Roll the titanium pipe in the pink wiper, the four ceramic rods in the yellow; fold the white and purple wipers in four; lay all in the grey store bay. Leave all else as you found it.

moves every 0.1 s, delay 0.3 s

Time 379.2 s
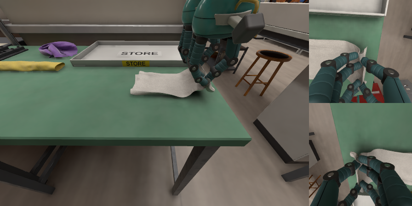C543 R530530307510599512400510502000t500491646i512504646m488503647e578424280 L529530328510599496599490497000t500509645i512487646m488497646e464461287 E500543

R484492501500500494500 L484492502500500493500
R483493502500500493500e472496502 L483493502500500493500
R483495501500500493500e469498502 L483495502500500493500
R483497501500500492500 L483497503500500492500
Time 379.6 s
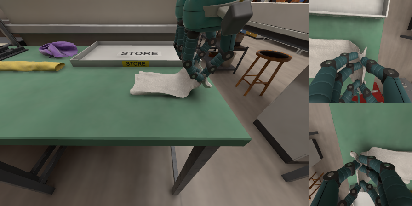C543 R526527307516598513401516502000t500491646i512504646m488503647e572423280 L525527328516599497599484497000t500509645i512487646m488497646e456459289 E500543

R482499501500500491500 L483499503500500491500
R482501501500500491500 L482501503500499491500
R483505501500500492500 L483505503499499492500
R485508501501500492500 L485508503499500492500
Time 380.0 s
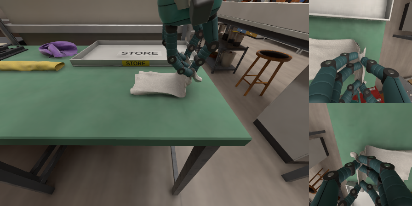C543 R519524308526596513404526502000t500491646i512504646m488503647e559422281 L518525329527596497596473497000t500509645i512487646m488497646e442458290 E500543

R486511500500500493500 L486510502500500492500
R487512500500500493500 L486511502500500493500
R487512501500500493500 L487512503500500494500
R487512501500500494500 L487512503500500494500
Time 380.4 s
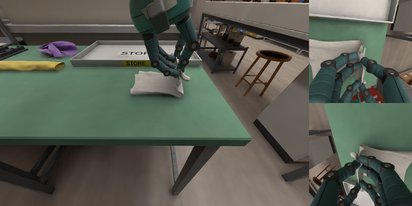C543 R512526309538591514408539502000t500491646i512504646m488503648e546426282 L511526330539592497592461498000t500509645i512487646m488497646e429462289 E500543

R487513501500500494500 L487512503500500493500
R487513501500500494500 L487512503500500493500
R487512501500500494500e475518494 L486512503500500494500
R487511501500500495500 L486510503500500495500
